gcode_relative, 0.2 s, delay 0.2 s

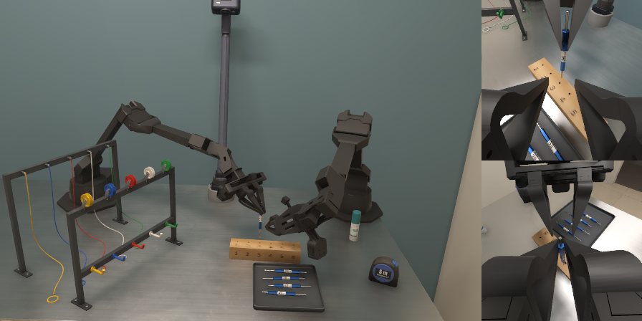R 370 134 139, 55 55 -62, 71 -71 0, 6. L 405 167 111, -57 -56 -60, -70 71 -1, 33. Camera 1416 85 671, -94 -1 -34, -2 100 3

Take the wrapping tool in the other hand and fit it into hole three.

T1 G91 G1 X1.4 Y-0.8 Z-1.3 A0.0 B0.1 C-0.1 S0.0
T2 G91 G1 X9.1 Y6.5 Z-1.3 A0.0 B0.2 C0.1 S32.4
